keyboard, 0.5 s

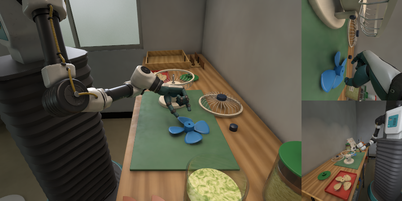R 113 402 607, 42 67 -61, 83 -1 56, 34, tips 15 13 124, 15 80 125, 7 43 74, -10 40 66, -21 39 60. Base. Camera 490, -3 49 87, 100 5 0

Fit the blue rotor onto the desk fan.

> d7 f16 s8
